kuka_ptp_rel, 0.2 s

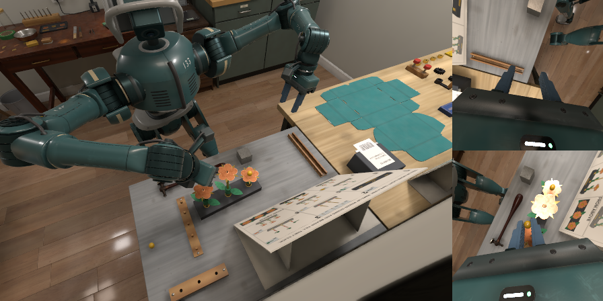R joints 121 37 -113 87 -36 78 -73, 462 -108 193, -20 48 -86, 92 39 1, 14. L joints 132 59 -115 103 -59 91 -59, 419 271 191, -2 -18 -98, -99 17 -1, 50. Torso joints 287. Base. Camera 749 -252 694, -49 36 -79, 62 78 -2

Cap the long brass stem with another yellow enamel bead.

R: PTP_REL {A1 -0.05, A2 -6.06, A3 0.40, A4 -5.22, A5 1.77, A6 -1.66, A7 3.61}
R: GRIP(0.2)
L: PTP_REL {A1 0.03, A2 -0.08, A3 0.03, A4 0.00, A5 0.03, A6 0.03, A7 0.07}
